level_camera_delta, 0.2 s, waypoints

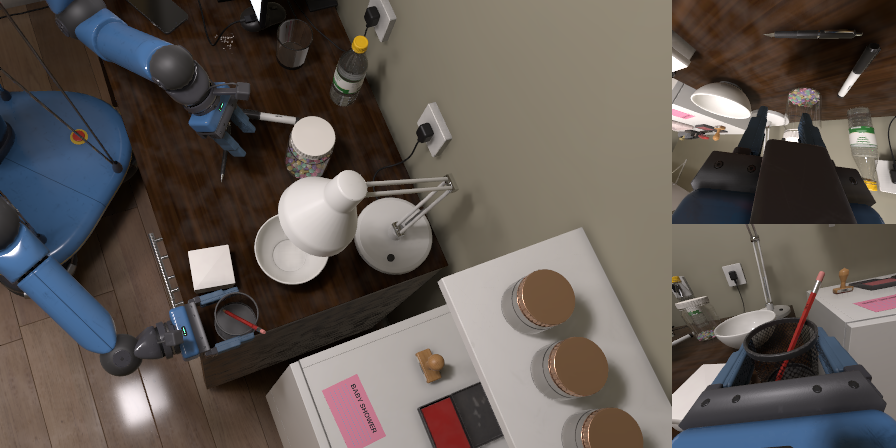R 28 1312 257, 93 5 36, 36 0 -93, 81. L 15 1251 594, 57 80 -18, 30 1 95, 46. Camera 1384, 15 94 32, 99 -16 0

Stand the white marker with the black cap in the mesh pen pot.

R500501500500500500494 L507520562502488506500
